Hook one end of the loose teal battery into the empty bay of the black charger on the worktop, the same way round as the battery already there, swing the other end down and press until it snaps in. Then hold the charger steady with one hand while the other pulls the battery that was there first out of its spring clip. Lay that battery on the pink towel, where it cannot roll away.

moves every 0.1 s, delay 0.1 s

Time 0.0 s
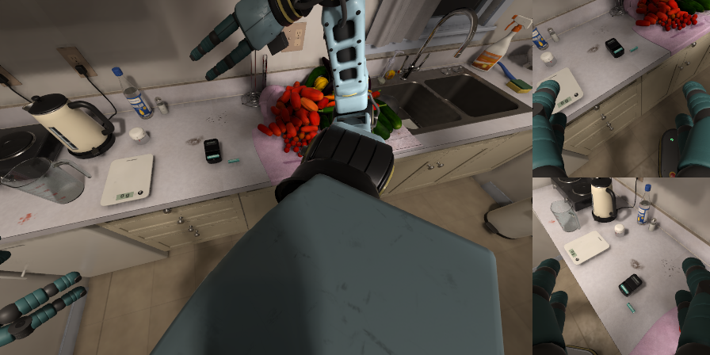C557 R475540351423555533539498592112t519434631i519566631m481566631r481434631e552577342 L413571257524551582593514465112t519566631i519434631m481434631r481566631e414592155

R501499499 L501500499
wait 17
R501500499t500501500i500499500m500499500r500501500
R499503502500501500500t500512500i500488500m500488500r500512500
R498507505499502499500
R495514511498504498500t500511500i500489500m500489500r500511500
R493520515497505498500t500510499i500490499m500490499r500510499
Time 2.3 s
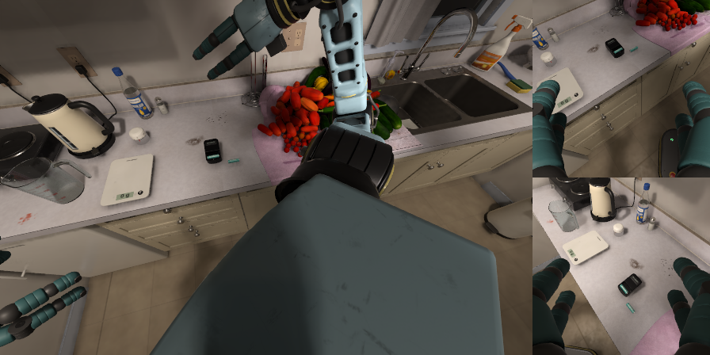C557 R474543353425556534540499591092t519446631i519555632m481555632r481445632e552578341 L413571257524551582593514465112t519566631i519434631m481434631r481566631e414592155

R489528520496507497500t500511498i500490500m500490500r500510500
R487535522495509496500t500511493i500489495m500489495r500511495
R484542522494512495500t500515485i500488488m500488488r500512488
R482548521493514495500t500515484i500485484m500485484r500515484
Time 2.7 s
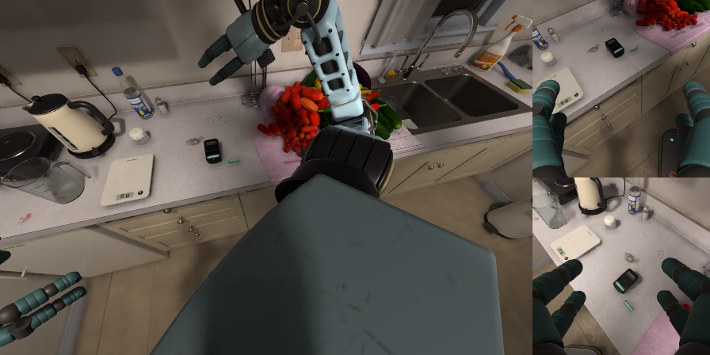C557 R470554361431562537549502587065t519461625i519542628m481542628r481458628e553582339 L413571257524551582593514465112t519566631i519434631m481434631r481566631e414592155

R481551516493515495500t500507497i500491498m500491498r500509498
R481553511494515495500t500510497i500478492m500478492r500522492
R482554504494515495500t500502497i500496494m500496494r500504494
R484555500494516495500t500501494i500501494m500501494r500499494
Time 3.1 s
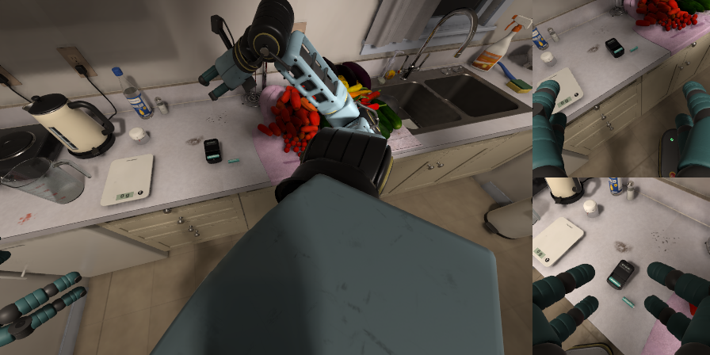C557 R463573366442569543564506577034t519473616i519524618m481524618r481476618e555581337 L413571257524551582593514465112t519566631i519434631m481434631r481566631e414592155

R487555495494516495500i500505495m500505495r500495495
R490554491495516495500t500508495i500491495m500491495r500509495
R493554487495516495500t500500499i500501499m500501499r500499499
R497554485495516495500t500498501i500501499m500501499r500499499
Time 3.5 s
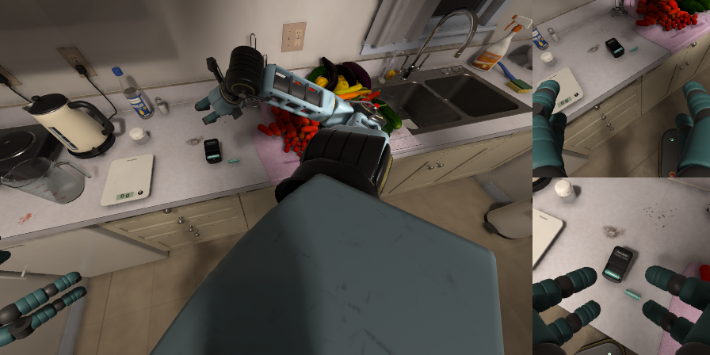C557 R459592364455575549578506562032t519476611i519524613m481524613r481476613e555578340 L413571257524551582593514465112t519566631i519434631m481434631r481566631e414592155

R500554483496516496500
R503554482496516496500t500498501
R504554483497516496500e484521498
R504554484496516496500e482532492
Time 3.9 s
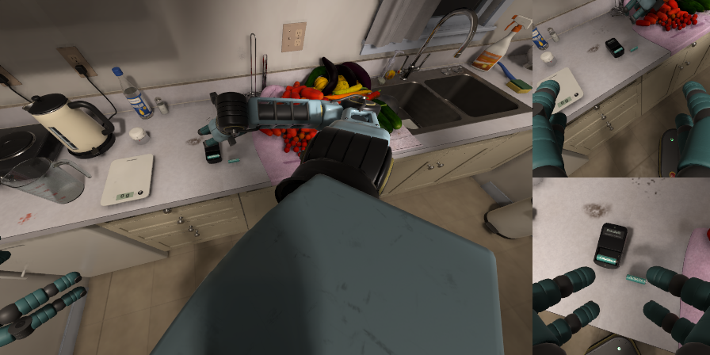C557 R460611359469579553589504546041t519471613i519528613m481528613r481472613e551578342 L413571257524551582593514465112t519566631i519434631m481434631r481566631e414592155

R503551487497516496500e481529493
R502546490497514496500e481519497
R501538493498512497500e483511500
R500531496499509498500e485508500
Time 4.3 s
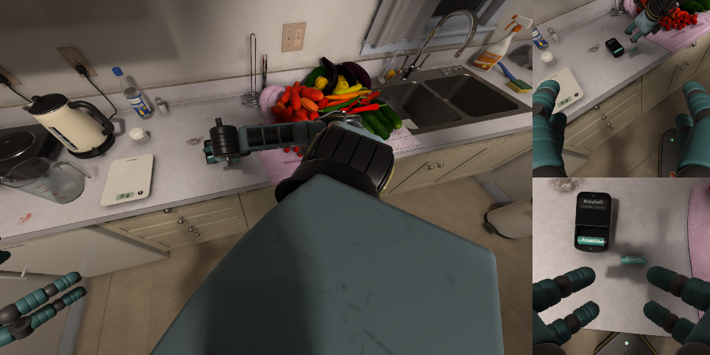C557 R460628355483582554596501529041t519471613i519528613m481528613r481472613e545586340 L413571257524551582593514465112t519566631i519434631m481434631r481566631e415592155

R499522498499507498500e487506501 L501499499
R499516499499505499500e490504501
Re493502501
R500503499500501500500
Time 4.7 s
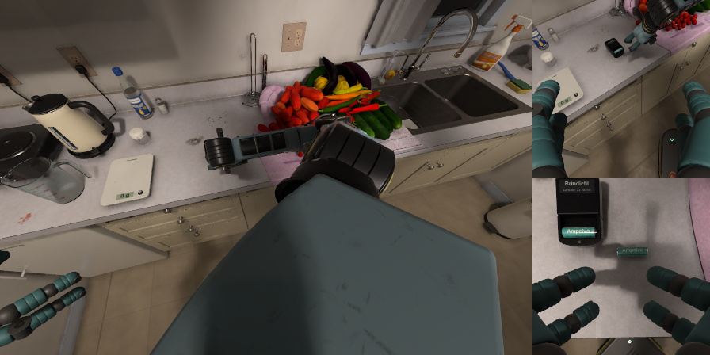C557 R460635355488583555598500522041t519471613i519528613m481528613r481472613e542588340 L413570257524551582593514465112t519566631i519434631m481434631r481566631e414592155

hold
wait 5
R502499499
hold
hold
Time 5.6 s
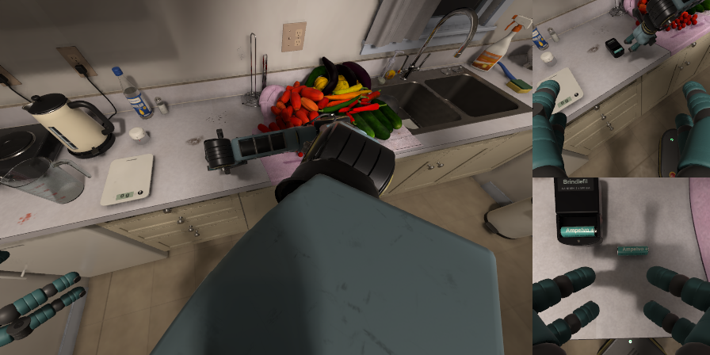C557 R460635355488583555598500522041t519471613i519528613m481528613r481472613e542587340 L413570257524551582593514465112t519566631i519434631m481434631r481566631e414592155

hold
R501500502498500500500
R501501504495500499500
R502502509491500498500
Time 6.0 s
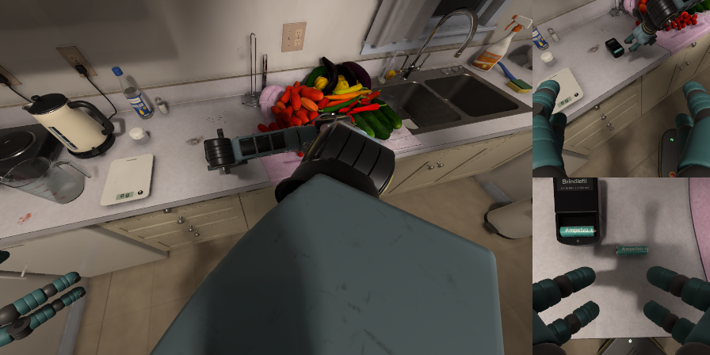C557 R460635356488584553598500522041t519471613i519528613m481528613r481472613e542587341 L413570257524551582593514465112t519566631i519434631m481434631r481566631e414592155

R503503513488500497500
R505505517484499496500
R505506520481499496500
R504507519481499496500
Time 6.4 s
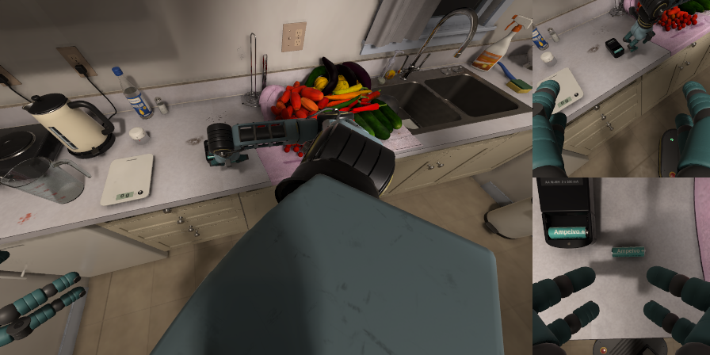C557 R461637361492592537597499523041t519471613i519528613m481528613r481472613e542584342 L413570257524551582593514465112t519566631i519434631m481434631r481566631e414592155

R504509517484500497500
R503512511488500498500
R503515507492500499500
R502518503
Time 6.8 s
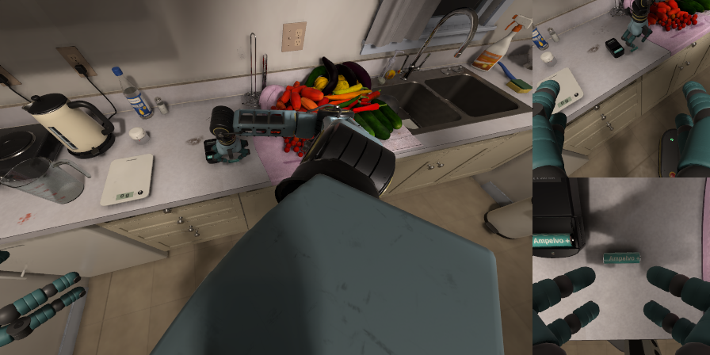C557 R462641365495598521597500523041t519471613i519528613m481528613r481472613e541584343 L413570257524551582593514465112t519566631i519434631m481434631r481566631e414592155

R501521501
R501522499
R501521499
R501520499
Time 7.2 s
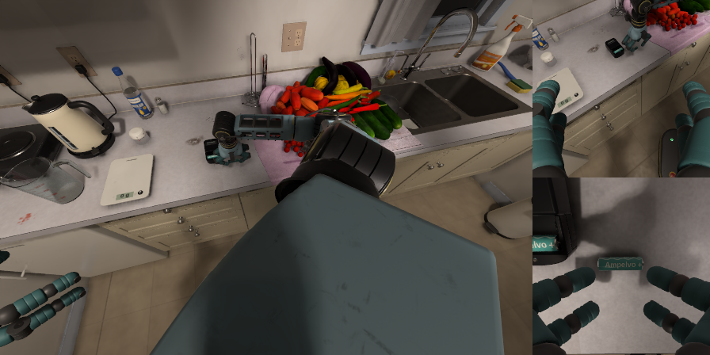C557 R463649366495598520597500523041t519471613i519528613m481528613r481472613e540586341 L413570257524551582593514465112t519566631i519434631m481434631r481566631e414592155

R501518499
R501514499
R501511499
R500507499
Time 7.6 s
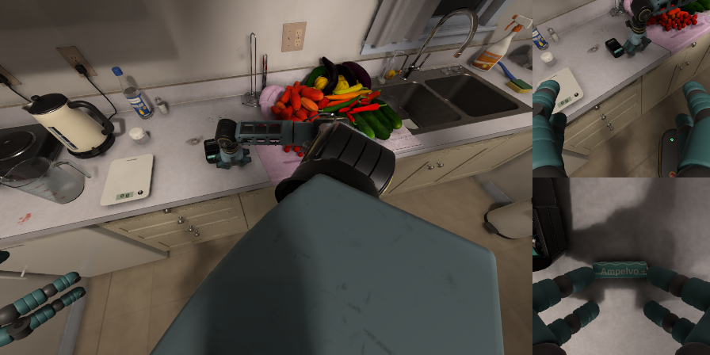C557 R463654366495598520597500523040t519472613i519528613m481528613r481472613e540588340 L413570257524551582593514465112t519566631i519434631m481434631r481566631e414592155

R501506499
R501505499
Rt500499501
hold
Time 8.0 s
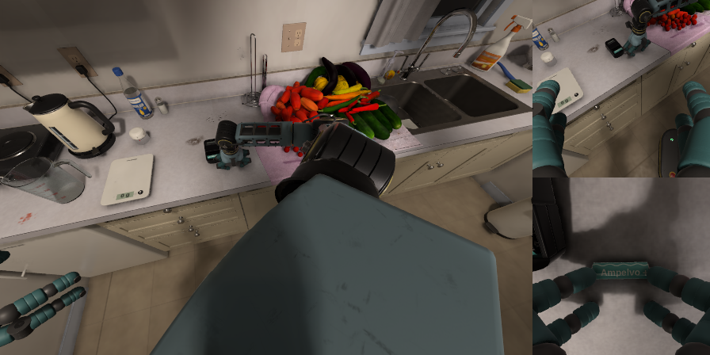C557 R462655366494598521597501523040t519472612i519528613m481528613r481472613e540589341 L413570257524551583593514465112t519566631i519434631m481434631r481566631e414592156

hold
Rt500503498m500497497r500502497
hold
Rt500503498r500503497
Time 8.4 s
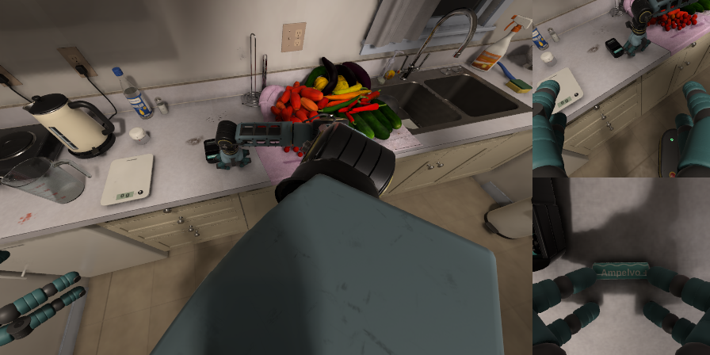C557 R462655366494598521597501523038t519474611i519528613m481526611r481473611e539589341 L413570257524551583593514465112t519566631i519434631m481434631r481566631e414592156

Rt500504498m500497498r500503498
Rt500500501m500496499r500504499
Rt500500501r500504499
Rm500495499r500505499
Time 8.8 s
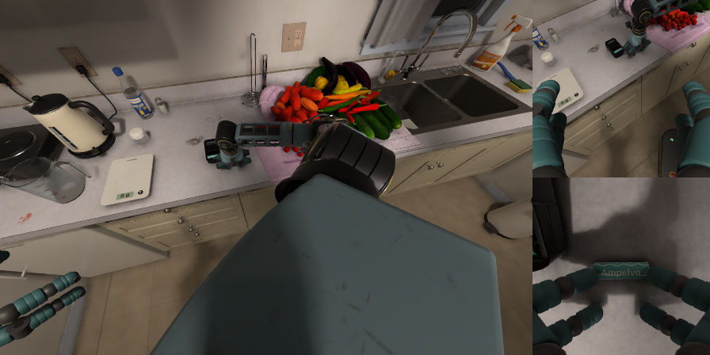C557 R462655366495598521597500523038t519474610i519528613m481523609r481477609e539589341 L413570257524551583593514465112t519566631i519434631m481434631r481566631e414592156

Rm500495500r500505500
Rm500495500r500505500
Rm500495500r500505500
Rm500495500r500505500
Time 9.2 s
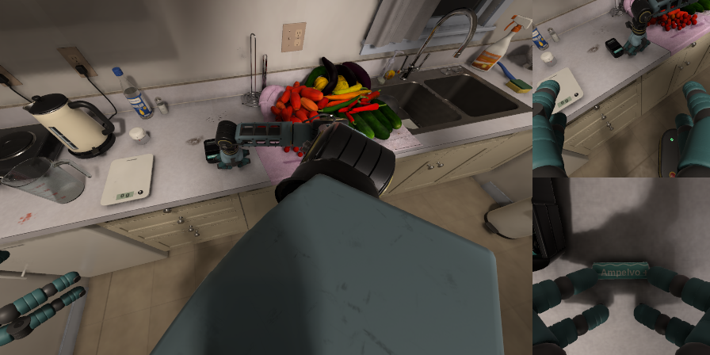C557 R462655366494598521597501523038t519474610i519528613m481518609r481482609e539589341 L413570257524551583593514465112t519566631i519434631m481434631r481566631e414592156

Rm500495500r500505500
Rm500495500r500505500
Rm500495500r500505500
Rm500495500r500505500
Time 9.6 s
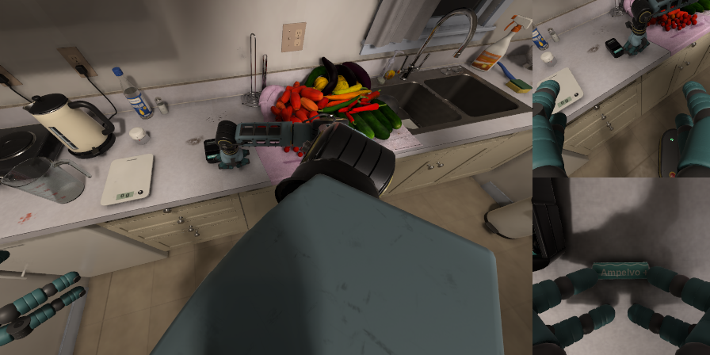C557 R462655366494598521597501523038t519474610i519528613m481512609r481488609e539589341 L413570257524551583593514465112t519566631i519434631m481434631r481566631e414592156

Rm500495500r500505500
Rm500495500r500505500
Rm500495500r500505500
Rt500504498i500494498m500497497r500503497
